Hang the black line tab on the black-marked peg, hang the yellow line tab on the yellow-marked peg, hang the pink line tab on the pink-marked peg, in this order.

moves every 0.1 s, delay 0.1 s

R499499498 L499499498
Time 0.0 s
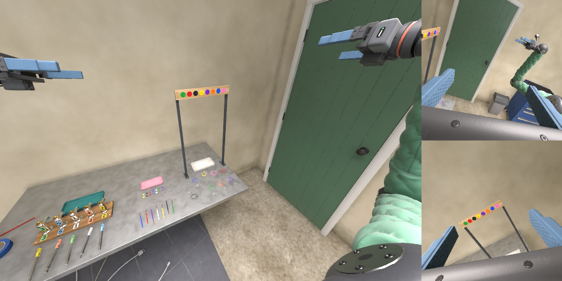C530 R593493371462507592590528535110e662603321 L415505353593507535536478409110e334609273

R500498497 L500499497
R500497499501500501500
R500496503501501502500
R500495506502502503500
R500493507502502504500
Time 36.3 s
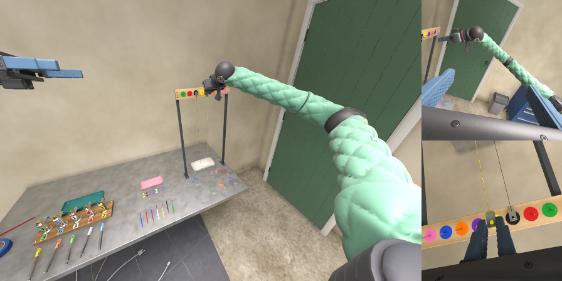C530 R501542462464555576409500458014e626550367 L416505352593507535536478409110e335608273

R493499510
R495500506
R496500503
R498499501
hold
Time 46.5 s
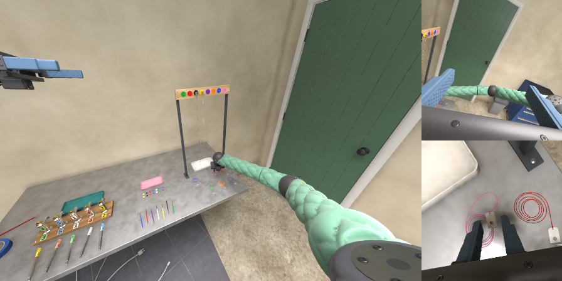C530 R519707476496592539600500509028e598628359 L416505352593507535536478409110e335608273

hold
R500500499
R499499498501500500494
hold
R500498499
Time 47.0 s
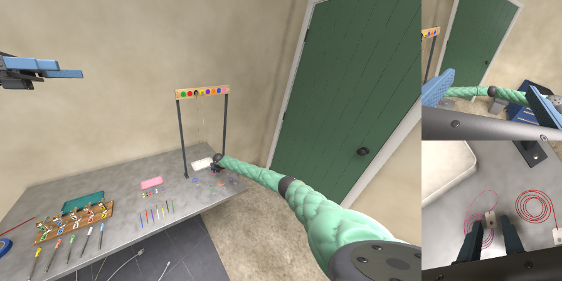C530 R518709475496592539600500509028e598629359 L416505352593507535536478409110e335608272

R500498500500500500494
hold
R499498498500500499494
hold
R500498499500500500500
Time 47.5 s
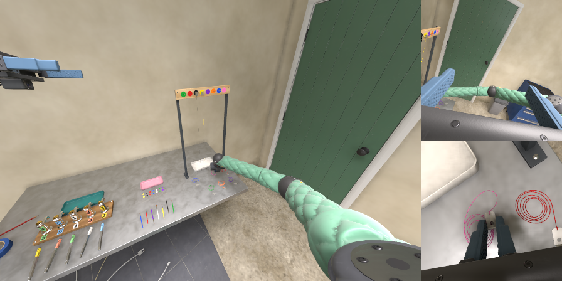C530 R518708475497592539600499509015e598629359 L416505352593507535536478409110e335608272

R500499499
R500499499500500500495
hold
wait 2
R500493499
R500486498
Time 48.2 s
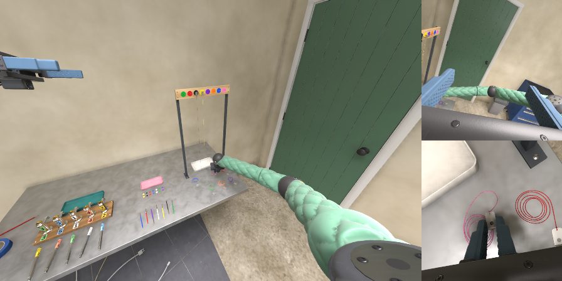C530 R519709476497592539600500509015e598629359 L416505352593507535536478409110e335608273

R500479498500496498500
R500474497500492497500
R501470496501488495500
R502467496502484494500
R501467495503482493500
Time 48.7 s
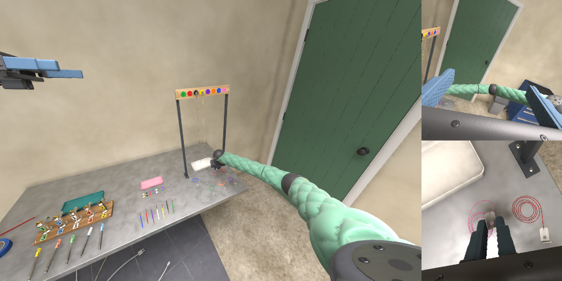C530 R519698475497592539598495519015e602624360 L416505352593507535536478409110e335608272

R502466495504481494500
R502466494504481494500
R503465495504481494500e517479503
R502467495505482494500
R503466495505482493500
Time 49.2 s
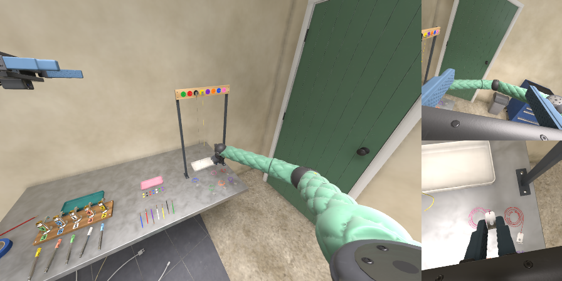C530 R520682473494590543585482549015e612615361 L416505352593507535536478409110e335608272

R503467494505482493500
R503466494505482493500
R504466494506482493500
R503467494506482493500
R504465495506482492500
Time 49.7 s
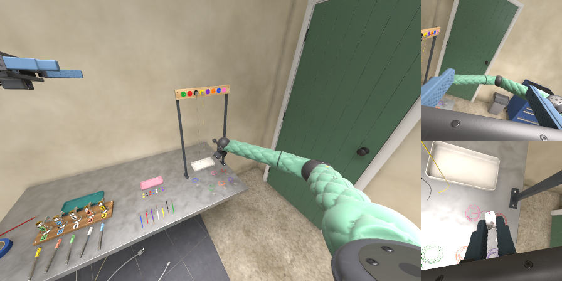C530 R522665470490587549563467571015e621605360 L416505352593507535536478409110e335608272

R503467495506482492500
R504466495506482492500
R504467495506483492500
R504467494506483492500
R504466495507483492500
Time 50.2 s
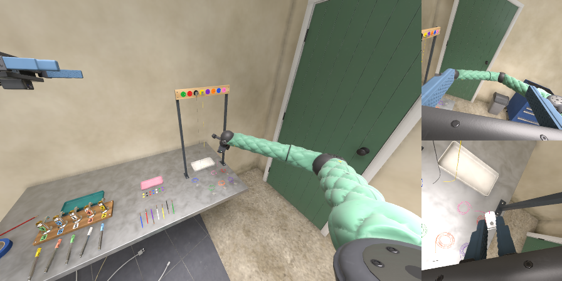C530 R524649468486583554532452582015e629596359 L416505352593507535536478409110e335608272

R504465495507484491500
R504466495507484491500
R504466496507484491500
R504467496507484491500
R505466496508484490500
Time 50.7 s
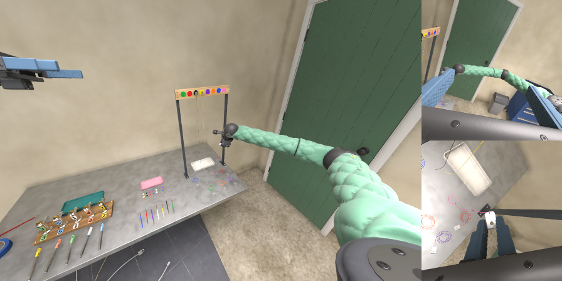C530 R526632467482578559499440580015e635587357 L416505352593507535536478409110e334608272

R504467495508484490500e511483496
R504466496508484490500
R504465496508484490500
R505466497508485490500
R505467497508485490500
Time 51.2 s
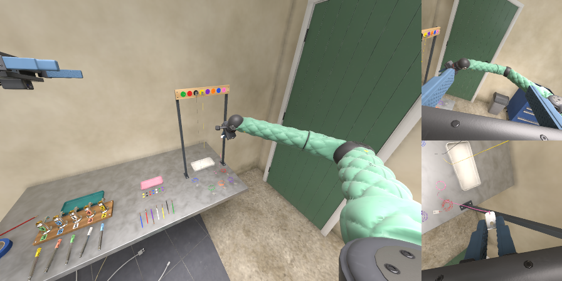C530 R529615465478574564466433566015e641579354 L416505352593507535536478409110e334608272

R504466497508485489500
R505466498509485489500
R505466498509486489500
R505466498509486490500
R504466498509486489500
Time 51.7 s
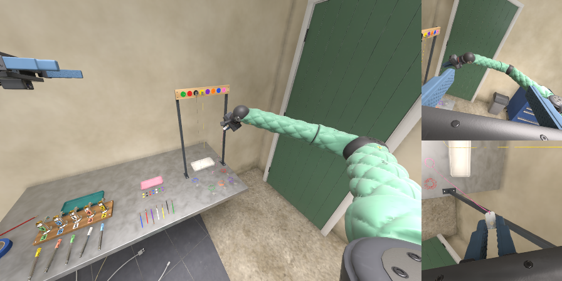C530 R532598465474569568439434543015e645572352 L416505352593507535536478409110e334608272

R505465499510486489500
R504465500510486488500e505487497
R504466500509487489500
R504466500510487488500
R504466501510487488500
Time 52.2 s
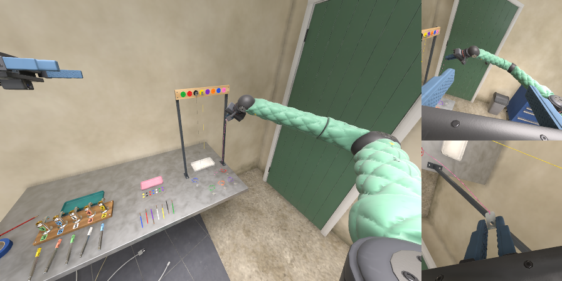C530 R534581465470563572419444516015e648566350 L415505352593507535536478409110e334608272

R504465502510487488500
R504465502510488488500
R504466503511488488500
R503466504511488488500
R503467506511488487500
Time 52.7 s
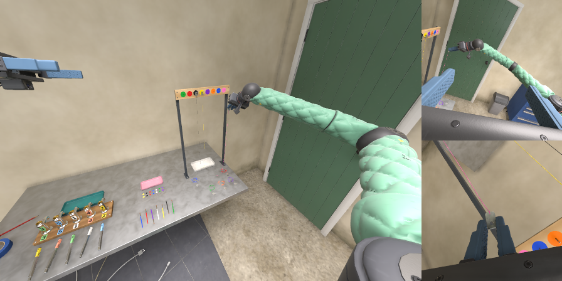C530 R537564467467557575408463487015e650561348 L415505352593507535536478409110e334608272

R502467507511489487500
R501467509511489487500
R500467512511489488500e494491506
R497472516509491489500e490491509 Le502498504
R495476519508493491500
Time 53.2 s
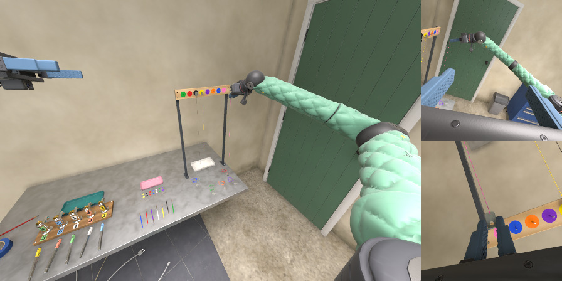C530 R538548472463551578407489464015e648557350 L415505352593507535536478409110e334608272

R491486521505496495500
R490493520
R490499516
R493500511
R495500506
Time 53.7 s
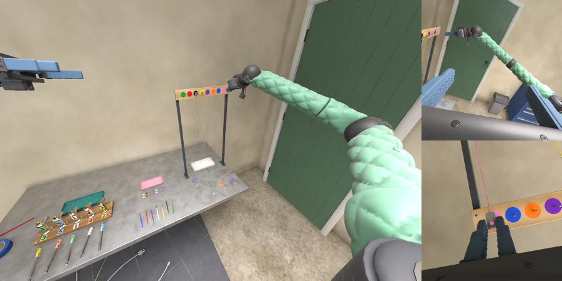C530 R535543483462548579410500457015e641555356 L415506352593507535536478409110e334609272

R496499503
hold
R499498499500500499500
hold
hold
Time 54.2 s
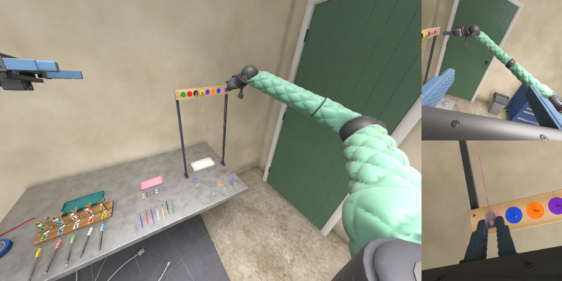C530 R533543485463548579410500457015e639555358 L415506352593507535536478409110e334609272

R499499498
hold
hold
hold
R498499500
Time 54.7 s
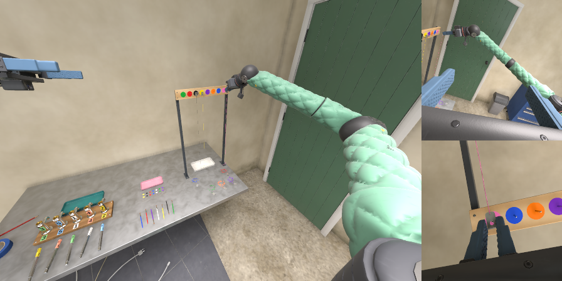C530 R533543485463549579410500457015e639555358 L415506352593507535536478409110e334609272

R497499503
R496500504
R496500504
R496500503
R496499503
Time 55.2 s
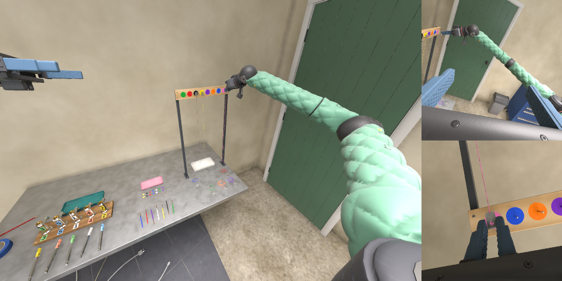C530 R533544488463549579410500457015e637556359 L415506352593507535536478409110e334609272

R496499503
R496499503
R497500504
R497500504
R496500504
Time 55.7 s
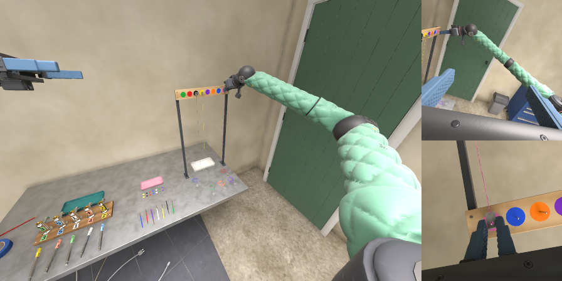C530 R531544490463549579410500457015e635556361 L415506352593507535536478409110e334609272

R496500503
R497499501
hold
R499498498
hold
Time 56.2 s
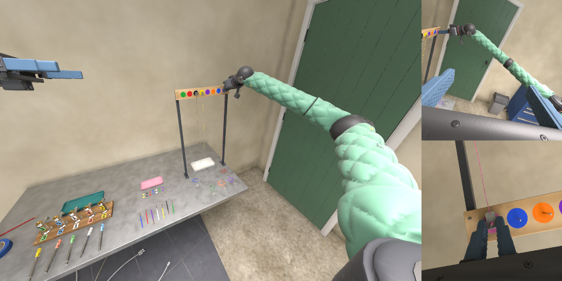C530 R530545492463549579410500457015e633556362 L416506352593507535536478409110e334608272

hold
hold
hold
hold
hold
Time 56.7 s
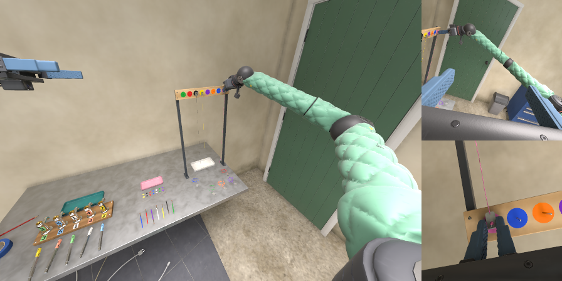C530 R530545492463549579410500457015e633556362 L415506352593507535536478409110e334609272

hold
hold
hold
R499498498500500500513
hold
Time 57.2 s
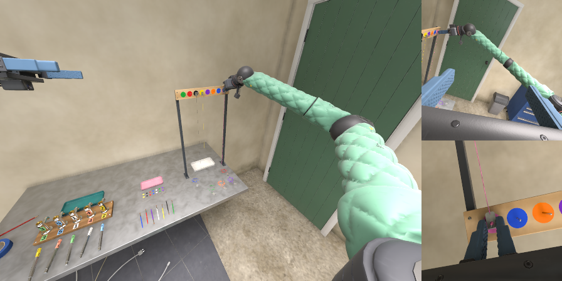C530 R530545492463549579410500457015e633556362 L415506352593507535536478409110e334609272

hold
hold
R500498497
R502499494
R504499489
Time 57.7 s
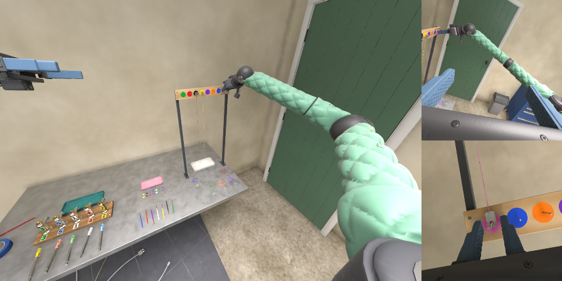C530 R530545492463549579410500457028e633556362 L416506352593507535536478409110e334609272

R507499483
R509498477501500500506
R513499471
R516501464500500500514
R519503459
